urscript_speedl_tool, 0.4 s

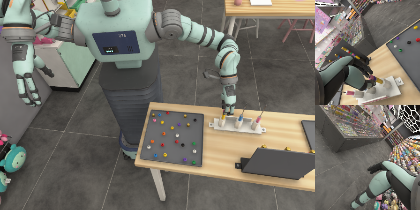R -323 341 348, 0 100 0, -3 0 -100, 81, tips 13 -10 103, 18 89 104, 3 90 105. L 217 669 485, 0 100 0, -15 0 99, 15, tips 12 -25 105, 20 -51 105, 5 -53 105. Base. Camera 1592, -7 78 62, 100 9 0

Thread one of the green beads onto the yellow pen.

speedl(in_tool([0.000, 0.000, 0.000, 0.00, 0.00, 0.00]), a=5) # right
rq_move(0) # right
set_thumb([0.000, 0.000, 0.000]) # right
set_index([0.000, 0.000, 0.000]) # right
set_middle([0.000, 0.000, 0.000]) # right
speedl(in_tool([0.001, 0.001, -0.086, 0.00, 0.00, 0.00]), a=5) # left
rq_move(200) # left
set_thumb([0.000, 0.000, 0.000]) # left
set_index([0.000, 0.000, 0.000]) # left
set_middle([0.000, 0.000, 0.000]) # left
set_base([0.000, 0.000, 0.000])
